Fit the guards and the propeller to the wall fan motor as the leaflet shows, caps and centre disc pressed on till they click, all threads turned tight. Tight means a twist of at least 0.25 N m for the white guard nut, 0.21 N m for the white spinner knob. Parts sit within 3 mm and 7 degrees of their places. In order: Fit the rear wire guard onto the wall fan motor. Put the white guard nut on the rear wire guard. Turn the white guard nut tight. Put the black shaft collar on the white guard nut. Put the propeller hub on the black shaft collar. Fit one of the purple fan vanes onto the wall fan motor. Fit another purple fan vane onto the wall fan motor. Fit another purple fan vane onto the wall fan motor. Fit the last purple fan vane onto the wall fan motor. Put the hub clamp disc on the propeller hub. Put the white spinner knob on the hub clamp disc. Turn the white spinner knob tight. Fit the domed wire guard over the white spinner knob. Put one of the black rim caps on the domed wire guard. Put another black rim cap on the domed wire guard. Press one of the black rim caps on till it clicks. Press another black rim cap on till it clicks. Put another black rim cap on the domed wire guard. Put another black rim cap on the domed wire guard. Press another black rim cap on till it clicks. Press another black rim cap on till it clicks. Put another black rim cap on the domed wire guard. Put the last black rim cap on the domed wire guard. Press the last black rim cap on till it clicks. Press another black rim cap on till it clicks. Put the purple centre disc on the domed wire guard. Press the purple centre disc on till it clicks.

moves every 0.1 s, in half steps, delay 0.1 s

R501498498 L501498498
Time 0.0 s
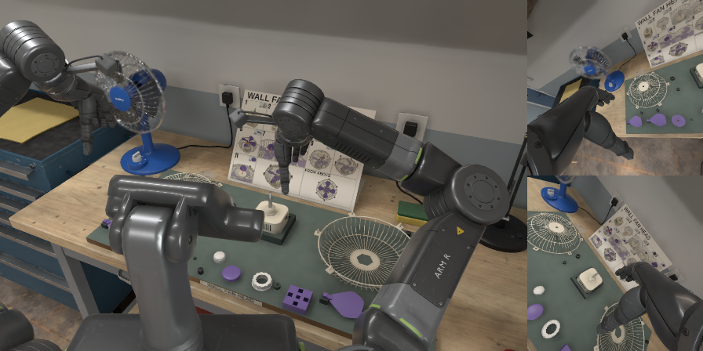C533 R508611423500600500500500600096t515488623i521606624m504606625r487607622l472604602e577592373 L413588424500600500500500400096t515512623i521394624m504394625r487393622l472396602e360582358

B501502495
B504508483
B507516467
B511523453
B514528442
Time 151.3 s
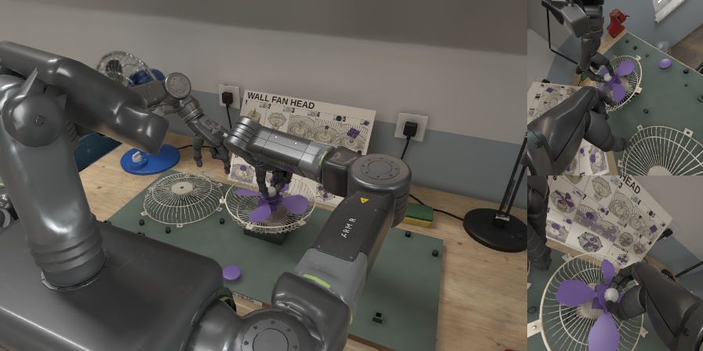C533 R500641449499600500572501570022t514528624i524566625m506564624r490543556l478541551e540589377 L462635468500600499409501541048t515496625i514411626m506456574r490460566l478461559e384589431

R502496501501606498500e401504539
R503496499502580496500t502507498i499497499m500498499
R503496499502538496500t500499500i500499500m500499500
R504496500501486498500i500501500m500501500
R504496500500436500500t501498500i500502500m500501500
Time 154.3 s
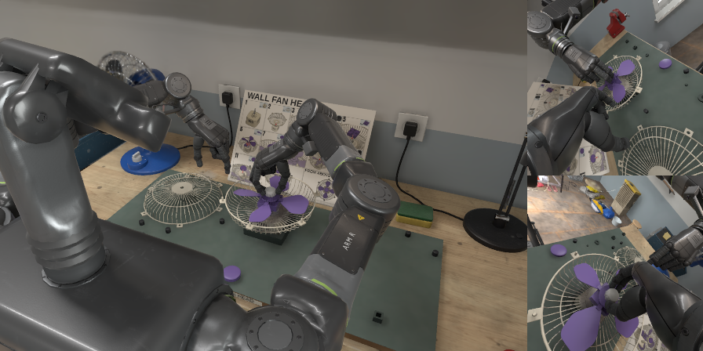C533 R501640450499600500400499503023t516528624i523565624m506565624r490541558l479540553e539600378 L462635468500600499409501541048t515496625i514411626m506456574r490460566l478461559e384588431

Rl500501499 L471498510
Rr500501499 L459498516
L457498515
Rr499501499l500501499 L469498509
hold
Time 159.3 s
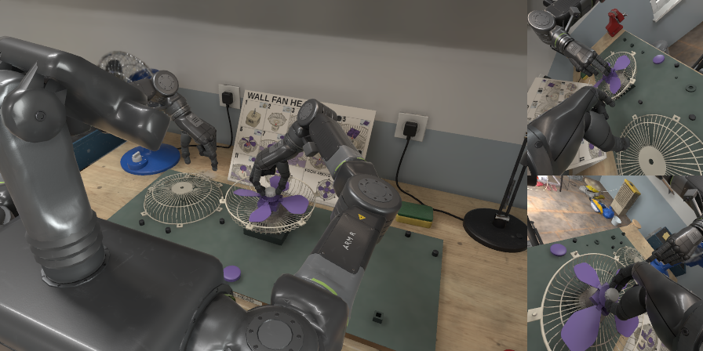C533 R501641450500600500400500509023t516529624i523566625m506566625r490540561l479539555e541600377 L453635472500600499409501541048t515496625i514411626m506456574r490460566l478461559e380589430

R498496499501588498500m500495498r500501497l500501498
R499496497503594499500l500501498e569486449
R498496499502590501500
R498496499502586501500r500501498l500501498 L498498499
R498496499502584501500
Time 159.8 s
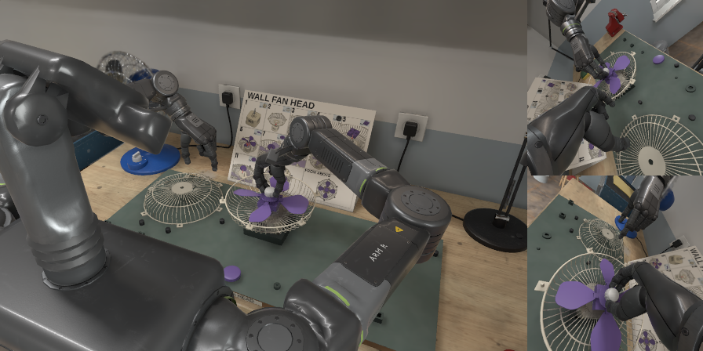C533 R501641450501600500433501574023t516529624i524566624m506566624r490541558l479540553e555598366 L453635472500600499409501541048t515496625i514411626m506456574r490460566l478461559e380589430

R500496500502584501500e500476500
R500496500500586500500r500501499l500501499
R500496500500588500500
R502496501501596498500
R502496501501602498500
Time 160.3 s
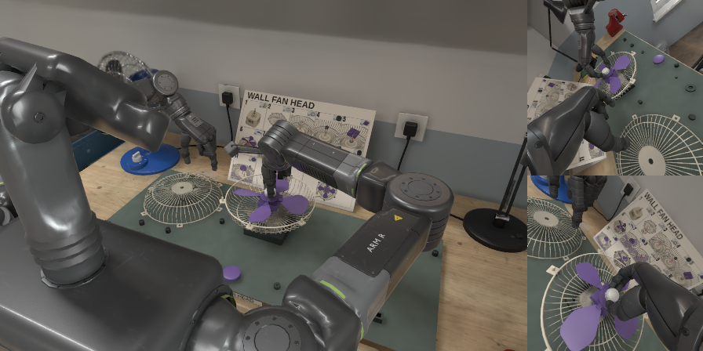C533 R500641449499600500507500600023t515529624i524566624m506566624r490542556l478542551e555592366 L453635472500600499409501541048t515496625i514411626m506456574r490460566l478461559e380589430

R502496501501604498500t503513497r499501499e431490551
R502496501499606497500
R503494499499606497500
R503496499499604497500e407502546
R504496497499604497500e400486541
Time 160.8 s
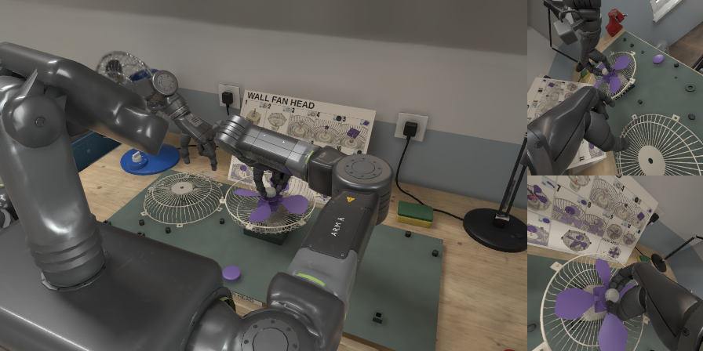C533 R500641450499600500586500551023t515528624i524565624m506566624r490543556l478542551e537591379 L453635472500600499409501541048t515496625i514411626m506456574r490460566l478461559e380589430

R504494497501592498500t503509498i499498500m500497499e410480530
R504494497501552498500t501502500i500499500m500499500
R504496497498504499500t500499500i500501500m500501500
R504496495498450499500t500498500
R504496495498414499500t500498500i500503500m500501500
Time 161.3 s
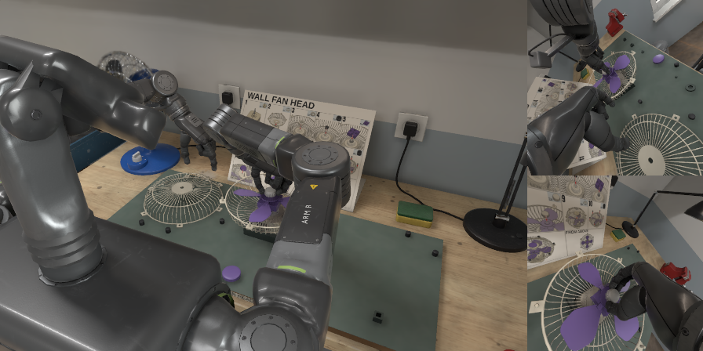C533 R500641450500600501599500511025t515527624i524566625m506568625r490543556l478542551e522588384 L453635473500600499409501541048t515496625i514411626m506456574r490460566l478461559e380588430

R504498495498400499500t500498500m500502500e584484463
R502498496498400499500i500501500m500501500
R502498496497398501500e580498454
R502498496497398501500
R502498496500396500500t500499500r500499501l500499501e567510453
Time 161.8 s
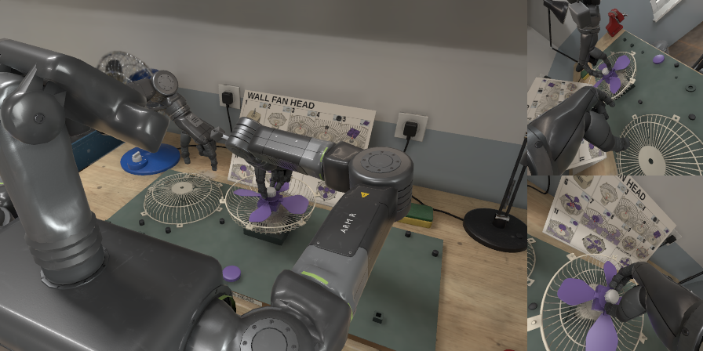C533 R500641450500600500550500586030t515524624i524568625m506569625r490543556l478542551e543585375 L453635472500600499409501541048t515496625i514411626m506456574r490460566l478461559e380589430

R502498496500398500500
R504498497499408502500e540512468
R503500499499416502500i500501500m500501500r500500502l501500501
R503498499501418503500r501497503l501497503
R501500498499420502500i500502501r500499506l501498505
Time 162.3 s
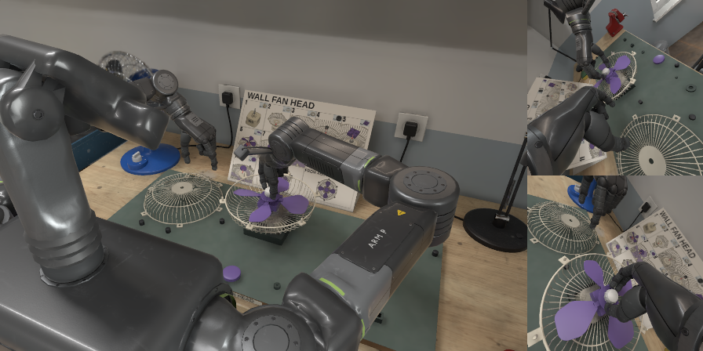C533 R500641450501600500466501594031t515523624i524569625m506569625r490542558l478541552e556588365 L453635472500600499409501541048t515496625i514411626m506456574r490460566l478461559e380588430

R501498498500420500500t500501500i500502501r500499508l501499507
R499498497500418500500t500506499i500499500m500499500r500500505e473550525
R500498496500416500500t500501500r500500503
R502500496500410500500i500499500r500500501l500500501
R501498498500402500500
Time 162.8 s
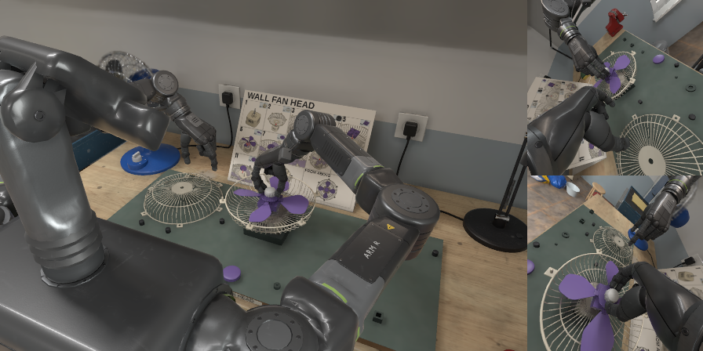C533 R501641450501600500410501543029t515525624i524569625m506569625r490540565l479539559e552599369 L453635472500600499409501541048t515496625i514411626m506456574r490460566l478461559e380589430

R497498496499428502500i500496500m500496500
R497496496500470500500i500495500m500496501
Ri500495500
Ri500495500m500496500
Ri500495500m500494500
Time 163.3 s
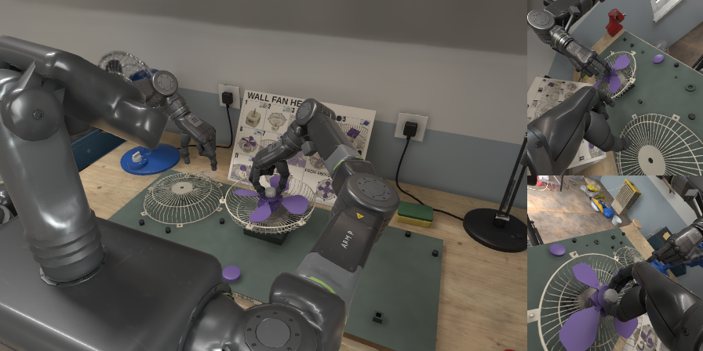C533 R500641450500600500400500503026t515524625i524565626m506565626r490540566l479539559e539600378 L453635473500600499409501541048t515496625i514411626m506456574r490460566l478461559e380588430

Ri500499500
Rt500505499i499497499m500498499
R504500497500530500500t501512497i499495498m500497497r500500498l500500498
R504500497500568500500t501513497i499494498m500497497r500500497l501500497e567506457
R504498495500588500500t501511498
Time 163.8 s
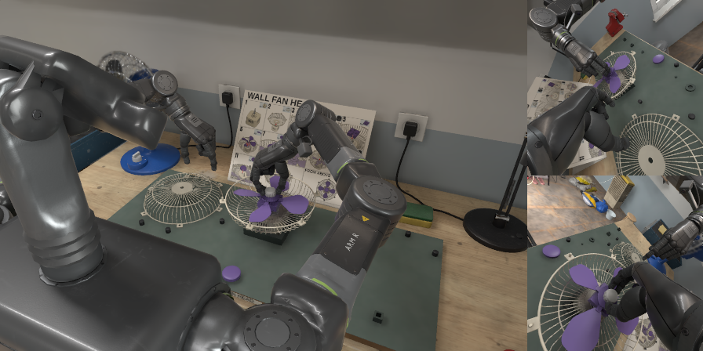C533 R500641450500600500402500519022t514526624i524563625m506562625r490540565l478539559e542600376 L453635473500600499409501541048t515496625i514411626m506456574r490460566l478461559e380588430

R502496496502592501500t502511498m500496499r500500497l501501497
R500496496502590501500t503512498i498492498m499494498r500500497e544472464
R499496497502586501500t503512497l500500498
R499498497502584501500r500500497l500500498
R499498497502584501500t504512497l500500498
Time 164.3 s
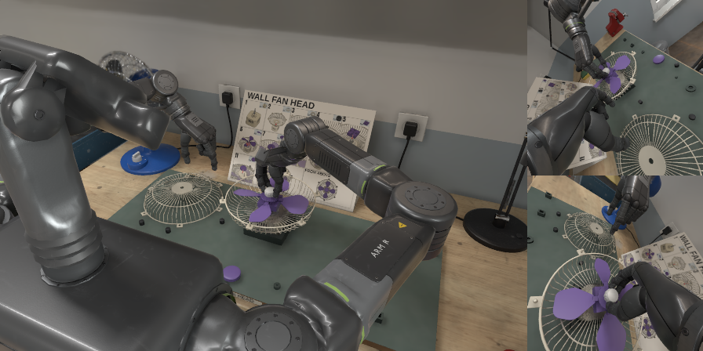C533 R500641450500600500448500585021t514527624i524564626m506563625r490540561l479540555e556595365 L453635473500600499409501541048t515496625i514411626m506456574r490460566l478461559e380588430

R499496497500586500500r500501497l500501498
R499496497501590498500
R499498497501596498500
R499496497501602498500r500501499l500501498
R498496499501604498500
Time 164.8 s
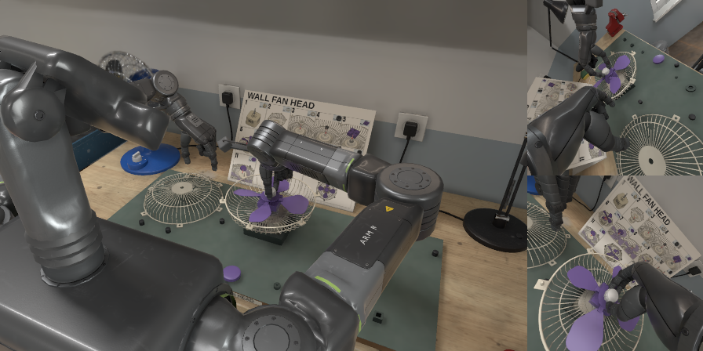C533 R501641450499600500529500596021t514527624i523564626m506562625r490541557l479541552e552589369 L453635472500600499409501541048t515496625i514411626m506456574r490460566l478461559e380588430

R500496500501604498500e419492552
R501496498501604498500r499501499
R499496497501606498500
R498496499498604499500e401506539
R499496497498584499500t502508498i500496499m500497499
